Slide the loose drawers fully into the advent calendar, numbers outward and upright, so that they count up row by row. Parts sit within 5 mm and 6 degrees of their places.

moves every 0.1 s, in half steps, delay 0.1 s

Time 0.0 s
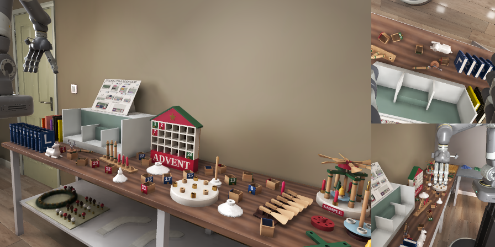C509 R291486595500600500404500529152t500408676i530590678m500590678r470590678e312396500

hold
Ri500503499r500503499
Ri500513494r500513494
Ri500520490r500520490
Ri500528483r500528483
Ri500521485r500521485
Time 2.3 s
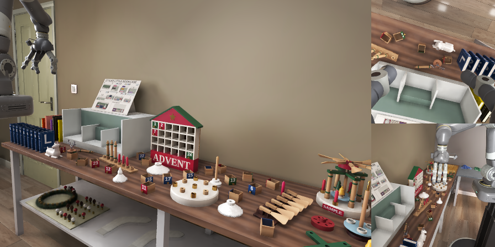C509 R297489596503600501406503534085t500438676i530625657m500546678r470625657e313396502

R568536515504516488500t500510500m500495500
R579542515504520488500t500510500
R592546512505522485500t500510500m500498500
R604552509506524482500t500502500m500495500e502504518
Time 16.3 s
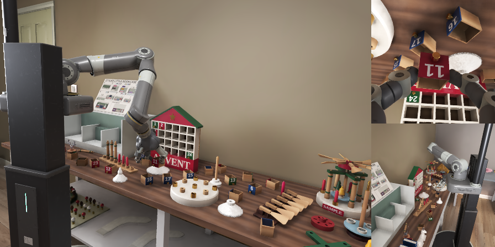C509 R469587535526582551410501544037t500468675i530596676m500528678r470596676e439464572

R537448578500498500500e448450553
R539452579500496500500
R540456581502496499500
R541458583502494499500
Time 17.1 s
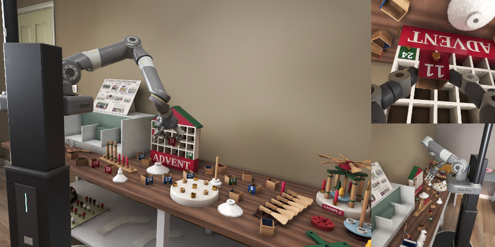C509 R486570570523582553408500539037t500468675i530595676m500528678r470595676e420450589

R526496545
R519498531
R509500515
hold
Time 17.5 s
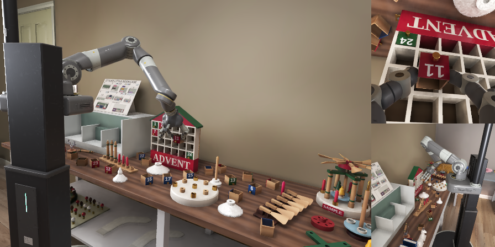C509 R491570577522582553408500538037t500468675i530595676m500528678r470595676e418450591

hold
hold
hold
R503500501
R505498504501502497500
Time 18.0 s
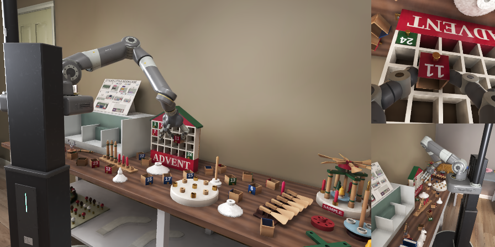C509 R491570577522582553408500539037t500468675i530595676m500528678r470595676e418450590

R507498507501504497500
R506500510
R506500510
R506500510
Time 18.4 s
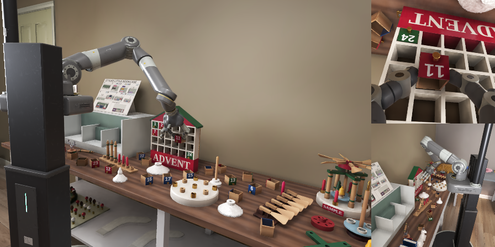C509 R492570579524582553408501540037t500468675i530595676m500528678r470595676e417450591

R505498509
R505500509
R506500510e499508506
R506500510
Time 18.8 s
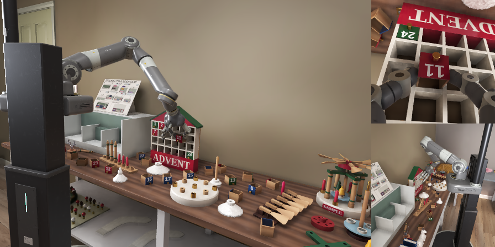C509 R494570582524582553408501540037t500468675i530595676m500528678r470595676e417451592

R505500509
R505498509
hold
hold
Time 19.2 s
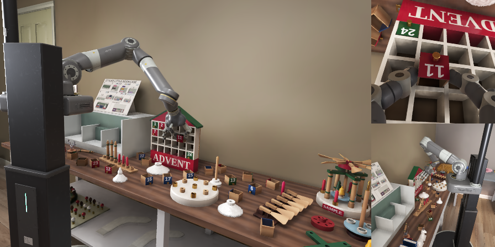C509 R495570583524581553408501540037t500468675i530595676m500528678r470595676e417451593

R501500502
hold
R500500500t500525491i500499500m500463484r500499500
Rt500510498m500485496
Rt500499500i500501500m500500501r500500501
Rt500498500i500501500m500501500r500501500
Rt500497500m500502500r500499500
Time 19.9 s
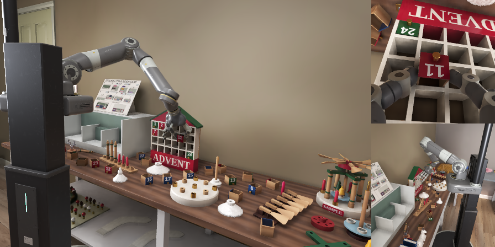C509 R495570583524581553408501540041t500466676i530596676m500531679r470596676e417451593

Rt500496500m500503499r500500499
Rt500494499i500513493m500507499r500507496
Rt500495500i500517490m500506500r500523487
Rt500498500i500516490m500503500r500521488
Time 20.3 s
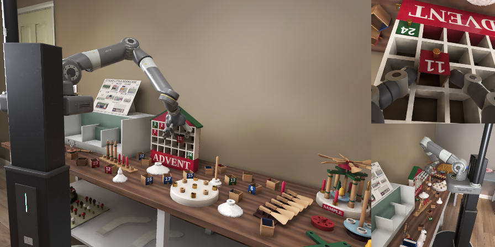C509 R495570583524581553408501540052t500461676i530606671m500536678r470605671e417451593

Ri500516489m500501500r500517488
R499500498i500513490r500509492
R491500485i500509493r500505496
R480500468i500503497r500508493
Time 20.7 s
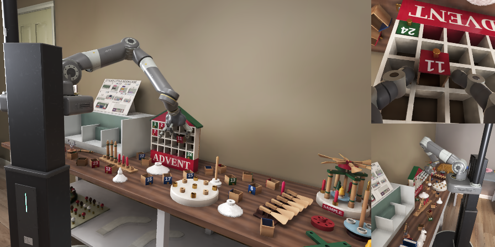C509 R495570583524581553408501540053t500461676i530621660m500537678r470618663e417451592

R472500463500498500500i500504496
R468502468r500504496
R466504483501496502500i500505496
R468506501501492502500i500503497
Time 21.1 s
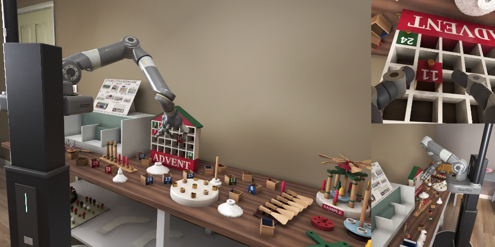C509 R489570576524581553408501539053t500461676i530621660m500537678r470624657e418449590

R474506516500490500500i500503497e492504510
R484504524500492500500e485506518
R500502531e488504515
R515500536
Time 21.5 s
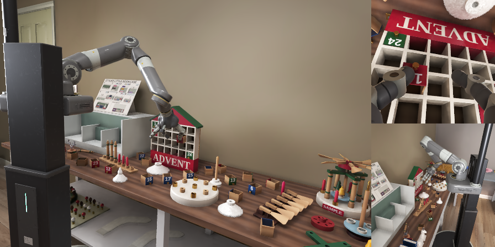C509 R484571579520581555406501533053t500461676i530625657m500537678r470625657e415450593

R521498534
R518498529
R514498522
R508500514
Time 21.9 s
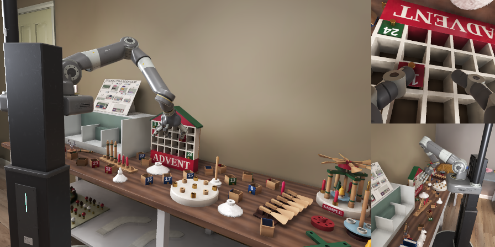C509 R488571587520581555406501533053t500461676i530625657m500537678r470625657e414451594

R504500507
Rt500498500
Rt500497501
hold
R499500503t500493501m500503500
R492500486500496500500t500491501
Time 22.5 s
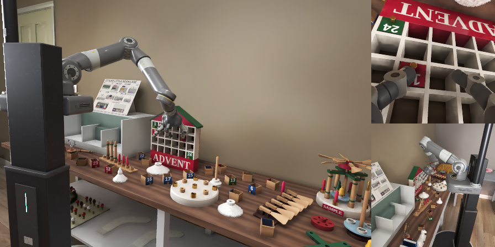C509 R488571587520581554406501534052t500462676i530625657m500537678r470625657e414451594

R483502466500492500500t500491501m500503500
R477506444500484500500t500496500
R475508433500474500500t500501500e540516470
R477508432499466503500e547524466
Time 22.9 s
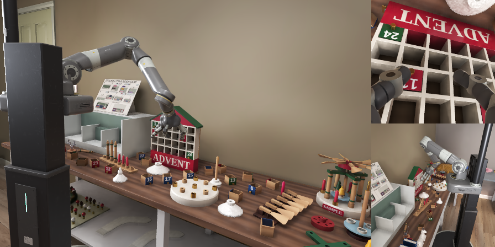C509 R484572578516582556403501525062t500455676i530625657m500540678r470625657e420452590

R480510437499464503500e546526467
R482512441498464501500
R482514441498464501500
R482516441500464500500
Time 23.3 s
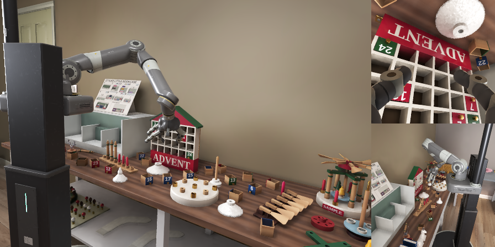C509 R480574565499582557400500498061t500456676i530625657m500540678r470625657e429458583

R483518438500464500500
R482524436501464502500
R482528436501464502500
R482532436500464500500e531552474
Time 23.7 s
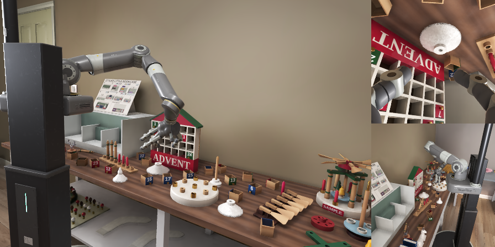C509 R475580549481582554406500467061t500456676i530625657m500541678r470625657e438466575

R482532441500464500500e528554476
R481532446500464500500e522552479
R481534450500464500500e517550485
R480536456498464501500e512556493
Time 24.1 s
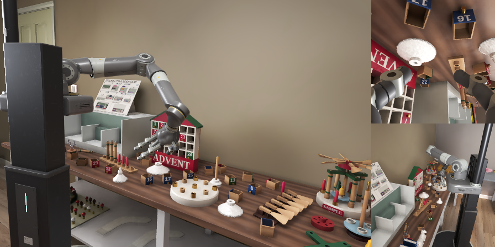C509 R471586538469582549416500445061t500456676i530625657m500541678r470625657e443478570

R479538461498466501500
R478546471498470501500
R478552483499476498500
R479546496499486498500
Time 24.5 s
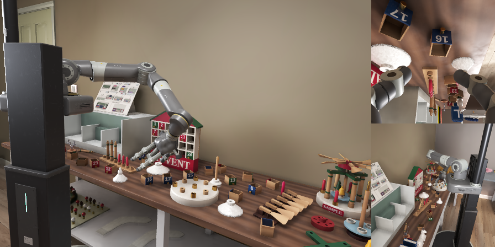C509 R466595530457581539433500426061t500456676i530625657m500541678r470625657e444490570

R484536505
R491520505
hold
R500498500500500500500
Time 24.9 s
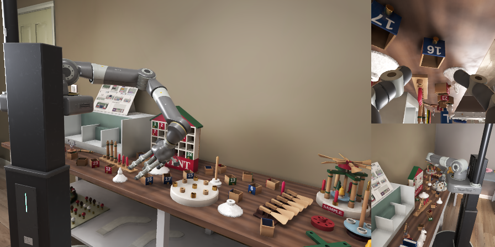C509 R463602530456582537436500423061t500456676i530625657m500541678r470625657e443493571

hold
R500502500
R493518504
R486536511
R481548514t500504499i500498501m500495499r500498502
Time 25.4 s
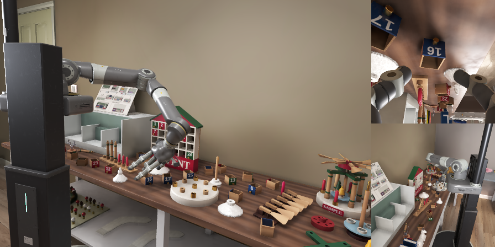C509 R462605531456582537436500423061t500456676i530625657m500541678r470625657e443496572

R481548514t500503499i500500501m500498500r500500501
R482540513t500505499i500499501m500493499r500499501
R487530510t500513497i500497503m500482496r500495504
R493518507t500502500i500501500m500497500r500500499
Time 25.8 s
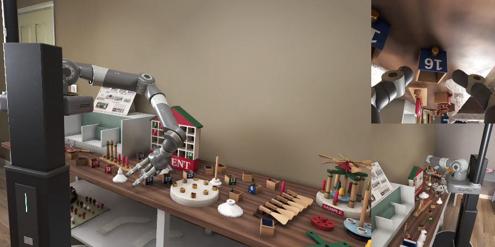C509 R458615534456582537436500423046t500462675i530623658m500532676r470621660e442501573

Rt500498501m500505502r500505496
Rm500509503r500509492
Rt500502501m500499501r500506495
Rt500511500m500488500
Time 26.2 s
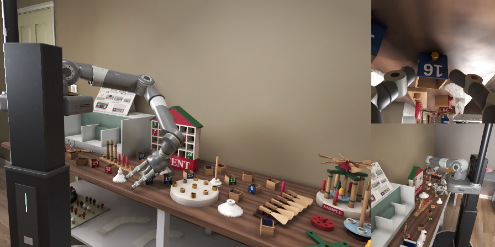C509 R458616534456582537436500423052t500461676i530625657m500536678r470623659e441502574

Rt500512500
Rt500512500m500489500
Rt500509497i500498502m500484494r500498501
R500500500t500519493i500494505m500467486r500495504
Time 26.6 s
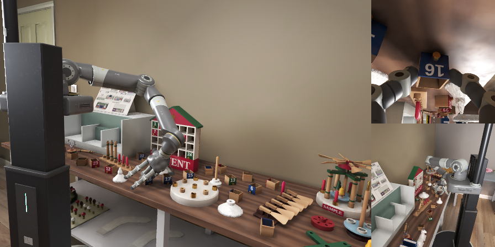C509 R458616534456582537436500423039t500468677i530625657m500531680r470625657e441501574

Rt500529487i500493506m500453475r500493506
Ri500492506m500455477r500492506
Rt500531487i500492506m500454477r500492506
Ri500492506r500492506
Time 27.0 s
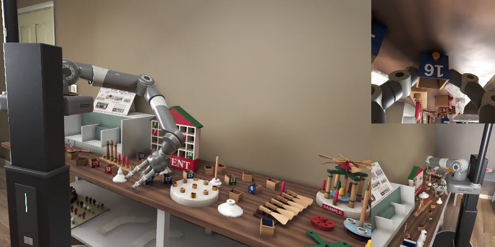C509 R458616534456582537436500423037t500468676i530615665m500528678r470615665e441501574

Ri500492505r500492505
R500498500i500492505r500492505
R501482502500502500500i500492505r500492505e495492510
R500462504500504500500i500492505r500492505
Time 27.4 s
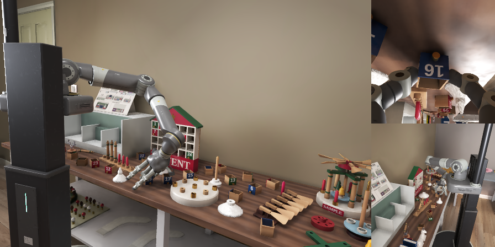C509 R458615534456582537436500424037t500469676i530607670m500528678r470607670e441501574

R502448511500514500500i500493504r500492505
R504442518500526500500
R507448524500532500500
R508456528501534502500
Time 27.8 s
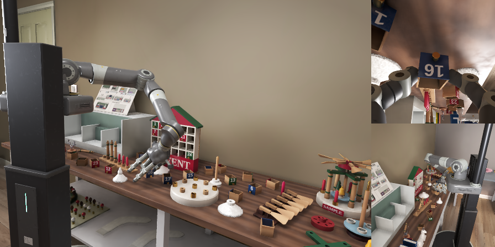C509 R459603538464582544423500436037t500469676i530599675m500528678r470598676e441489576

R510464531501534502500i500498501r500501499
R510468531500534500500
R510470531500534500500
R510472531500536500500r500498501
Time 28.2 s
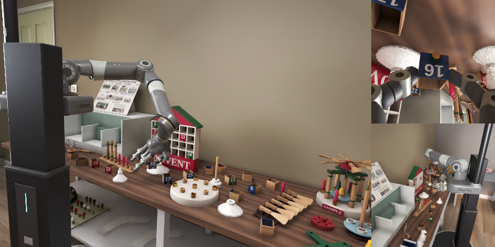C509 R462595545476582552409500458037t500469676i530598676m500528678r470599675e439478577

R511476533501536502500
R512478535501534502500e484462512
R513480537500534500500e480466517
R514480538502534499500e478464518
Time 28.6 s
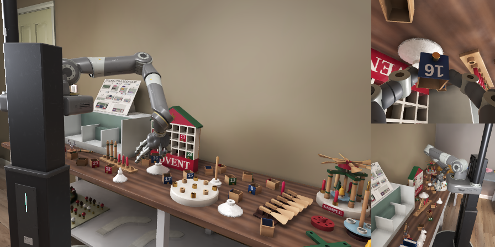C509 R465590553491582556401499484037t500469676i530598676m500528678r470597676e435469580

R516480542502536499500
R517482543500536500500
R518482548500534500500
R519482550500534500500
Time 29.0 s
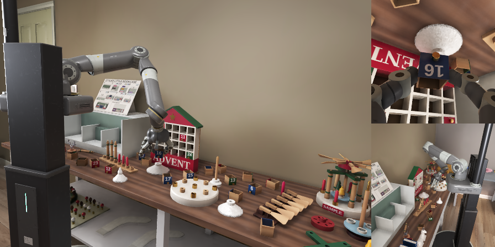C509 R468587561504582557400499508037t500469676i530597676m500528678r470596676e429461584

R523482556502536499500
R529482562502534499500
R533486564500526500500e455480534
R532492563500516500500
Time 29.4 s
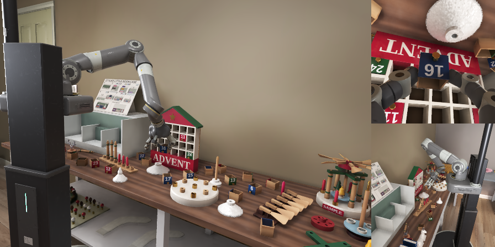C509 R475583576520581555407499535037t500469676i530597676m500528678r470596676e420454591

R526496550500508500500
R521498534
R512500516
R503500505
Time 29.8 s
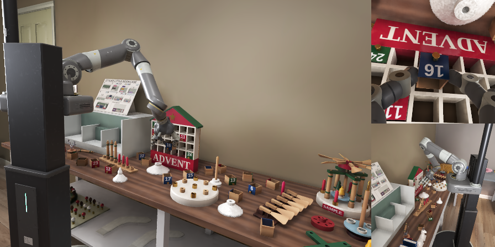C509 R480582584522581554408499539037t500469676i530597676m500528678r470596676e417453594

R500500500501500497500
hold
hold
hold
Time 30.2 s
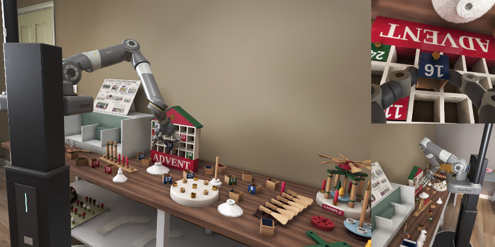C509 R480582584523581554408500539037t500469676i530597676m500528678r470596676e417453594

R501498502500502500500
R501498506499502498500
R504498510499502498500
R505498511
